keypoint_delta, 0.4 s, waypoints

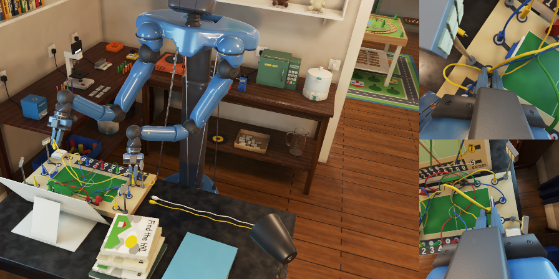R -641 1112 1577, -15 85 -51, -96 0 28, 12. L -271 1249 1516, 5 83 -55, -99 -1 -10, 12. Base. Camera 1306, 4 55 84, 100 -8 0

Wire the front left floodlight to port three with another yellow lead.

R498502497490500504512500498 L501504496512504508488503505 B500500500
